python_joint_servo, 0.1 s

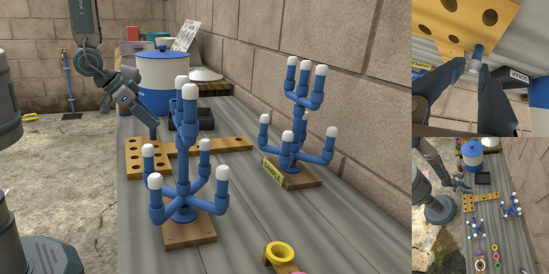R joints 40 56 124 -20 -41 0, 493 -310 76, 62 -22 -76, 34 94 0, 31. Torso joints 261. Camera 100 -1097 401, 56 73 -40, 80 -60 2
arm.servo_j([0.692, 0.982, 2.160, -0.354, -0.718, 0.005])
arm.gripper.move(0.031)
torso.move(0.261)

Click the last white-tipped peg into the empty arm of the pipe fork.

arm.servo_j([0.689, 1.007, 2.140, -0.339, -0.723, -0.010])
